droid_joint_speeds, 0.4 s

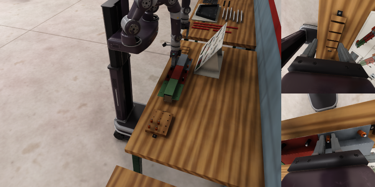R joints -41 31 48 91 1 9 40, 306 23 965, 0 0 -100, 1 100 0, 23. L joints 33 25 31 118 -2 6 -121, 295 341 1033, -1 0 -100, 100 0 -1, 68. Torso joints 897. Base. Camera 553 -1271 1855, -28 68 -68, 93 36 -2

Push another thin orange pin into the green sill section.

[0.00, -0.26, 0.10, 0.03, -0.01, 0.12, 0.01, 0.76, 0.00, 0.02, -0.05, 0.04, 0.00, -0.01, 0.00, 0.28, -0.002, 0.000, 0.000, 0.000]
